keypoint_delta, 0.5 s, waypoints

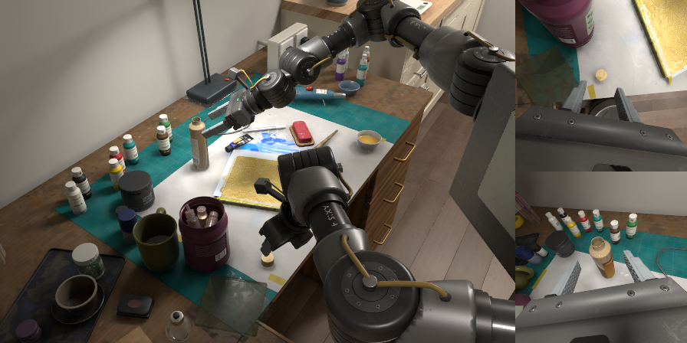R -130 645 962, -83 54 8, 10 0 100, 78. L 36 696 596, -23 92 30, 78 0 62, 52. Camera 792, 0 64 76, 100 1 0

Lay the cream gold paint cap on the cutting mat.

R523428499523528497523529497 L505472493501501498501501498
